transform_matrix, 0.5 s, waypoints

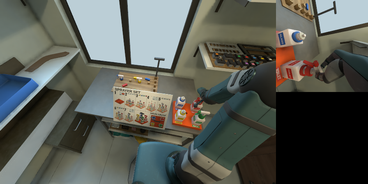R 527 -205 204, 15 -54 -83, 97 24 2, 4, tips 15 34 125, 16 59 126, 7 45 63. Base. Camera 13 187 825, 60 11 -79, 19 -98 0
matrix: -0.189 0.970 0.154 0.527 0.805 0.243 -0.541 -0.205 -0.562 0.021 -0.827 0.204; gripper: 0.004; thumb: 0.015 0.034 0.125; index: 0.016 0.059 0.126; middle: 0.007 0.045 0.063
base: 0.000 0.000 0.000

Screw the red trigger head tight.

matrix: -0.190 0.970 0.151 0.527 0.806 0.242 -0.541 -0.205 -0.561 0.018 -0.828 0.202; gripper: 0.013; thumb: 0.016 0.027 0.124; index: 0.015 0.067 0.125; middle: 0.007 0.044 0.071
base: 0.000 0.000 -0.001
